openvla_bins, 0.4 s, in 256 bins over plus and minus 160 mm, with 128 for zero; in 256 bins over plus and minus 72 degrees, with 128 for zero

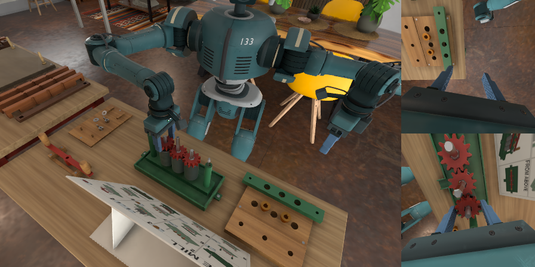R -114 25 702, -4 70 72, -53 59 -61, 56. L 373 26 625, -5 70 71, 73 -46 51, 68. Base. Camera 1475, 5 -70 -72

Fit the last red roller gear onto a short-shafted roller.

128 133 133 128 128 128 107 128 128 128 128 128 128 157 128 128 128
